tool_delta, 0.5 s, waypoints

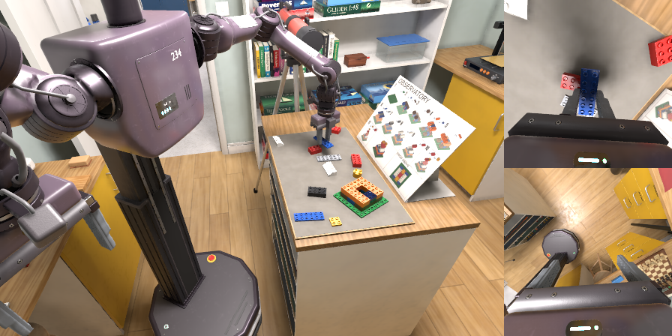R -252 309 196, 0 100 0, -44 0 -90, 110. L 247 674 1016, 0 100 0, 89 0 45, 31. Base. Camera 1557, -5 62 78, 100 8 0

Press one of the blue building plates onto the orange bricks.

R501501500 L313435481501500495486 B500500500
